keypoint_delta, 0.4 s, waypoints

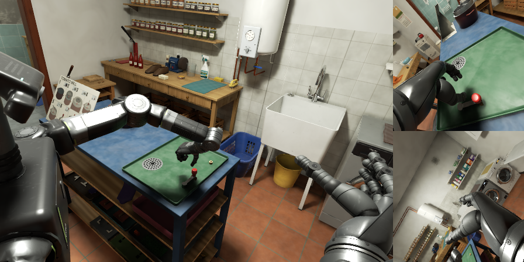R 232 192 280, -11 -16 98, 99 -1 11, 96, tips 15 -12 123, 21 106 124, 4 106 125, -13 107 122, -28 104 102. L 7 627 843, -5 99 14, 85 11 -51, 40, tips 15 -20 124, 24 -74 126, 7 -75 125, -10 -40 66, -21 -39 60. Base. Camera 1591, 4 48 87, 100 -8 0

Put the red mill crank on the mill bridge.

R501501503500499501500499501 L501502503503500497495499502t500500500r500500500l500500500 B459449496
